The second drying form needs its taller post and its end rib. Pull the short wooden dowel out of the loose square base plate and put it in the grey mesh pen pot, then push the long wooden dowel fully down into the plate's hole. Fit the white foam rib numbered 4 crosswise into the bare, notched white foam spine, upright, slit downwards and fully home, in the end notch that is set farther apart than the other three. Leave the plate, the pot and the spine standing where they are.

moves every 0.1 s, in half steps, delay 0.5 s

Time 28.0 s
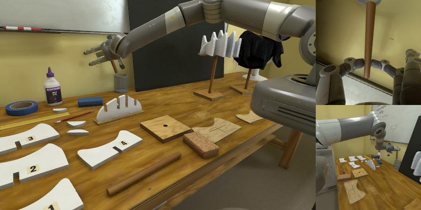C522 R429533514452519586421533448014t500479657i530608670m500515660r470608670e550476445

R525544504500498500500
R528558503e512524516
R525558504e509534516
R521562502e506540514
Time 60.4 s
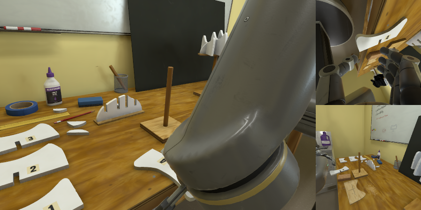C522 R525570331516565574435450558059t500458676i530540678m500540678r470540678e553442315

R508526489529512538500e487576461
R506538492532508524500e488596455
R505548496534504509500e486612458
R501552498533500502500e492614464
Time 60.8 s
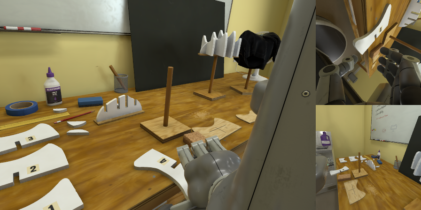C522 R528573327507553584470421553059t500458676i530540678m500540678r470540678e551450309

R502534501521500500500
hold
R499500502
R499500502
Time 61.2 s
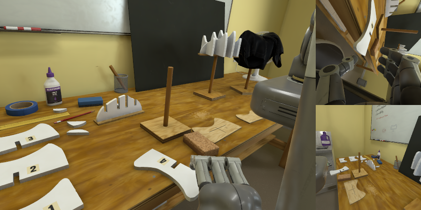C522 R530579325504532595501405532059t500458676i530540678m500540678r470540678e546473299

R499500502
R494502515509498500500e492518502
R488508527518498501500e486538504
R485512533521500500500e492548498
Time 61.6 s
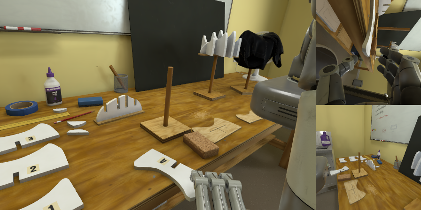C522 R530585325504520598501402520059t500458676i530540678m500540678r470540678e546483296

R485510533522500498500e502546492
R486508534522500498500
R485510533521500500500
R485510533521498500500
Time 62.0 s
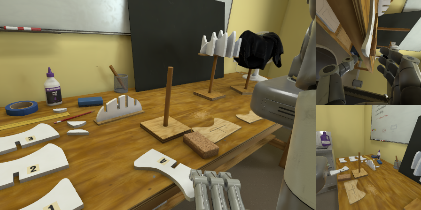C522 R529585326503517598501402517059t500458676i530540678m500540678r470540678e546484297

R488508527519498499500
R493504517
hold
hold
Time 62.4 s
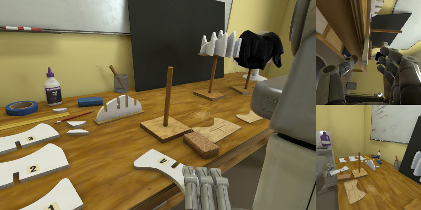C522 R526587334504500600500400500059t500458676i530540678m500540678r470540678e545498295

R502500501502500501500
hold
R500500500
Rt500504500i500496500m500496500r500496500
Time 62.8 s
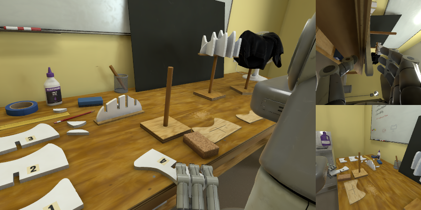C522 R523588339503489599499401489059t500458676i530540678m500540678r470540678e546503294

Rt500505500i500495500m500495500r500495500
Rt500505500m500495500
Rt500505500i500495500m500495500r500495500
Rt500505500i500495500m500495500r500495500
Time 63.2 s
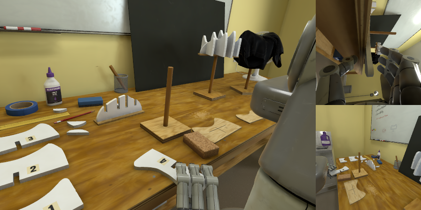C522 R523588339503488599500401488059t500458676i530540678m500540678r470540678e547504294

Rt500505500i500495500m500495500r500495500
Rt500505500i500495500m500495500r500495500
Rt500505500i500496500m500495500r500495500
Rt500505500i500496500m500495500r500495500
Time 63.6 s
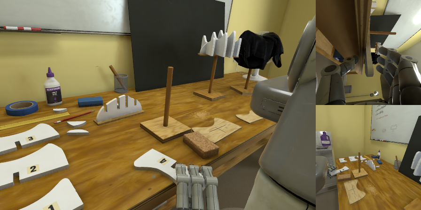C522 R523588339503488599500401488049t500462676i530535678m500535678r470535678e547504294

Rt500505500i500496500m500495500r500495500
Rt500505500i500496500m500495500r500496500
Rt500505500i500496500m500495500r500496500
Rt500505500i500496500m500495500r500496500
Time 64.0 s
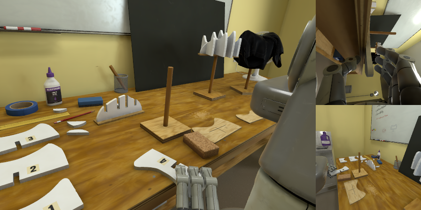C522 R523588339503488599500401488039t500467676i530530678m500529678r470529678e547504294

Rt500505500i500496500m500495500r500496500
Rt500505500i500496500m500495500r500496500
Rt500505500i500496500m500495500r500496500
Rt500505500i500496500m500495500r500496500
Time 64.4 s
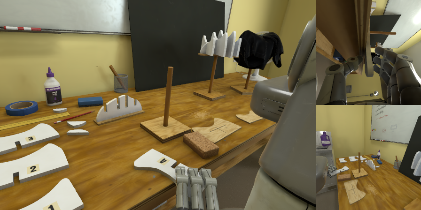C522 R523588339503488599500401488028t500473676i530525678m500523678r470524678e547504294

Rt500505500i500496500m500495500r500496500
Rt500505500i500496500m500495500r500495500
Rt500500499i500496500m500499500
Rt500499499i500496500m500500499r500495500
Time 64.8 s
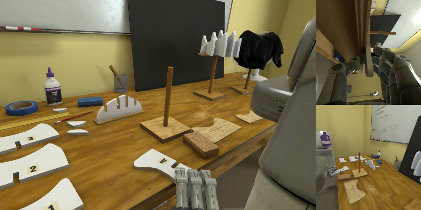C522 R523588339503488599500401488015t500479676i530520678m500517678r470519678e547504294

Ri500496500m500500499r500495500
Ri500495500r500495500
Ri500495500r500501500
Rt500502499i500499500r500498499
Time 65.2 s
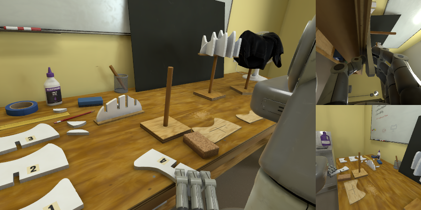C522 R523588339503488599500401488009t500482676i530516678m500514679r470515678e547504294

Rt500508497i500499499m500497499r500496498
Rt500513495i500496497m500494498r500492497
Rt500514495i500494497m500493498r500492497
Ri500493497r500492497
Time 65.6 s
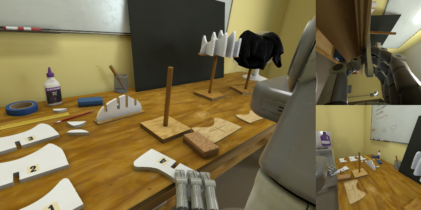C522 R523588339503488599500401488011t500480676i530511678m500514678r470511679e547504294

hold
Rr500492497
Ri500493498
hold
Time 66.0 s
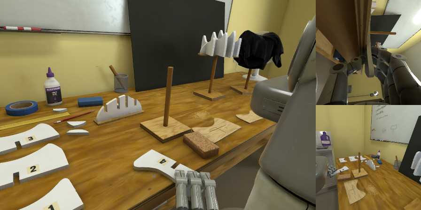C522 R523588339503488599500401488005t500483675i530512677m500511677r470510678e547504294

R500498500
R503488499
R504476497
R501466498
R497456501
R494442503
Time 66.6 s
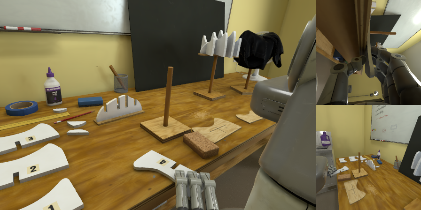C522 R523588339503488599500401488004t500483675i530511678m500510677r470509678e547504294

R494434503500500500500
R494438503
R494452503
R496474503
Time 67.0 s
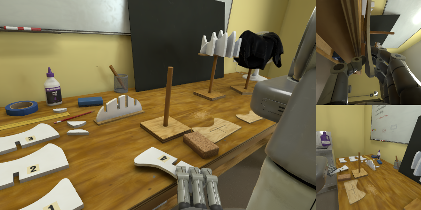C522 R524584339503489599500401489004t500483675i530511678m500510677r470509678e547499293

R500492500
hold
hold
R486492506486496506500e479462527
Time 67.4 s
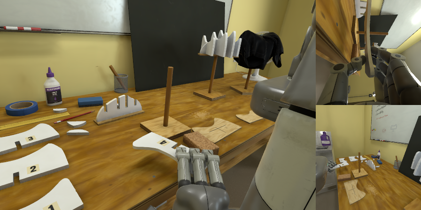C522 R522569340503489599500401489004t500483675i530511678m500510677r470509678e548484294

R471482512471494512500
R459474517459492517500
R457472518451488519500
R454470518448488520500
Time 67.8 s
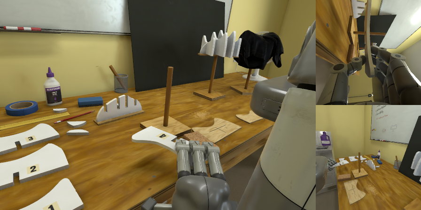C522 R522567340503489599500401489004t500483675i530511678m500510677r470509678e549483294

R453470520448488517500
R454472518447490515500
R460474515445490509500
R462476511446488503500
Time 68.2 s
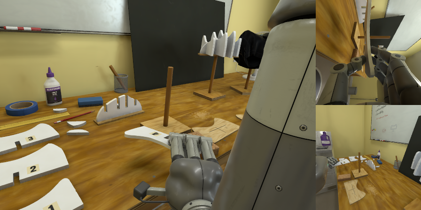C522 R515564342497512599509401512004t500483675i530511678m500510677r470509678e543462308

R463476510445488497500
R464478508444488495500
R464478508444488495500
R465480506443490497500
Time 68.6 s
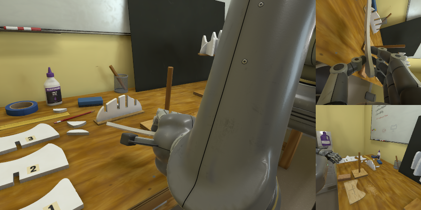C522 R505559346487544589518413546004t500483675i530511678m500510677r470509678e543443325

R464482508444490499500
R463486510444490504500i500493497m500495498r500494498e552468573
R464488508443494508500e548476555
R468490508451496510500e535484541
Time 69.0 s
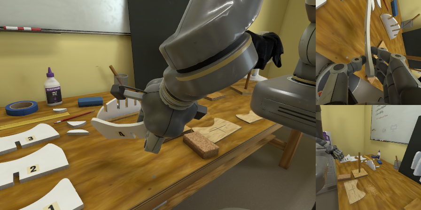C522 R497555347480576562512439578004t500483675i530511678m500510677r470509678e551424349

R471494507459498512500e519492540
R473498508463498514500e508498548
R472498514467500514500e503502549
R471500521473502517500
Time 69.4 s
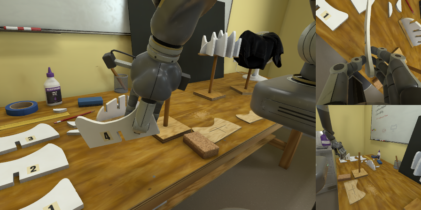C522 R488552348476595519505482598004t500483675i530510678m500510677r470509678e565413370

R472502519477502517500
R465504531480508525500
R453506550483514536500
R453510561493520539500e478518533
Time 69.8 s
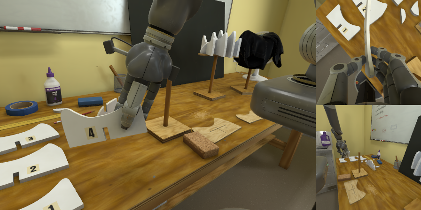C522 R483550348467594493504509600004t500483675i530510677m500510677r470509678e568412376

R458512566504528534500e469512490
R467512566515532526500e466508461
R476514562522530519500e464508449
R481514560524530515500e461512445
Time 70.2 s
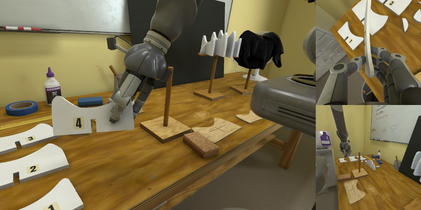C522 R474550355449584478506528596004t500483675i530510677m500510677r470509678e567415392

R485514558526534511500e460516444
R487516561526540507500
R491518563526544503500
R495518563524546497500
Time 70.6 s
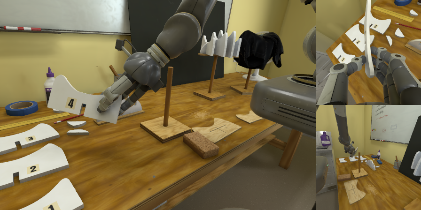C522 R465551369429570494518526595004t500483675i530510677m500510677r470509678e560417387

R499518561521548491500
R502518560517550489500e459532433
R505518555516548488500e459536437
R503516545515542490500
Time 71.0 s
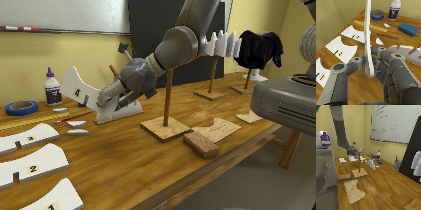C522 R461553384426563525541512590004t500483675i530510677m500510677r470509678e552421376

R503514533511530492500
R500508516505514496500
hold
hold
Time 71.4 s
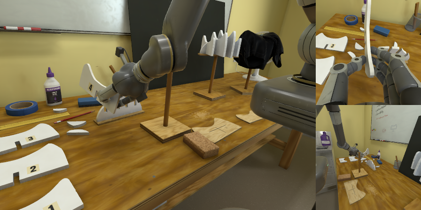C522 R462556397442561554567499574004t500483675i530510677m500510677r470509678e546426367

hold
hold
R499516497
R499530497
